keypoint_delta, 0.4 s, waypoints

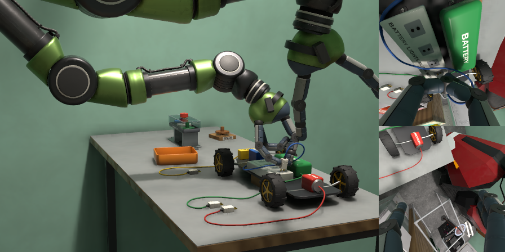R 250 141 864, 44 89 12, 89 -45 3, 126, tips 0 -75 146, 12 74 147, -12 74 147. L 201 287 1122, 21 89 -40, 97 -23 0, 0, tips 0 12 148, 12 22 98, -12 -11 145. Camera 359, 0 19 98, 100 0 0

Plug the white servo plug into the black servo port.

R501500500499501500500501500 L467512486551485521555494522t500491497i500499500m500515494
